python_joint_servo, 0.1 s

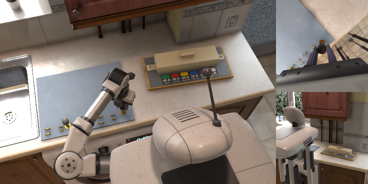R joints -87 104 72 133 68 92 -14, 555 92 93, 1 -1 -100, -58 -82 0, 28. Torso joints 616. Base. Camera -58 200 1252, 49 -14 -86, -30 -95 -1
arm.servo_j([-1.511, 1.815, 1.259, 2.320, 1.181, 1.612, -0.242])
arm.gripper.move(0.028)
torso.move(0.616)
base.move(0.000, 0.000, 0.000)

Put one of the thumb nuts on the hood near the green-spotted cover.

arm.servo_j([-1.471, 1.909, 1.207, 2.240, 1.077, 1.622, -0.441])
arm.gripper.move(0.000)
